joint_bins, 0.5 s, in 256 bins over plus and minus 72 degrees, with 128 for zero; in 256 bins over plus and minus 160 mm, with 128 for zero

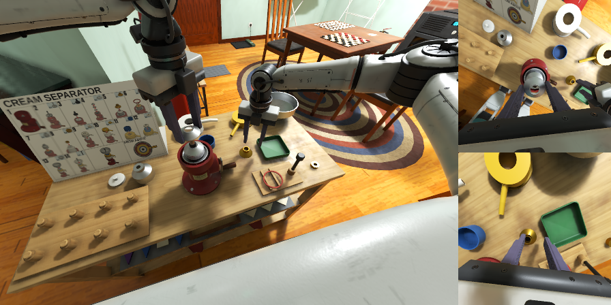R joints 95 38 -110 84 -84 74 -101, 528 -227 58, 0 0 -100, -56 -83 0, 50. L joints 112 11 -98 83 -68 89 -69, 456 5 240, 0 0 -100, 66 -75 0, 57. Torso joints 268. Base. Head -15 52. Camera 143 -20 520, 60 -16 -78, -26 -96 0

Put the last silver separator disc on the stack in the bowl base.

128 128 128 128 128 128 128 99 123 128 123 132 124 121 130 106 128 128 128 128 128 128
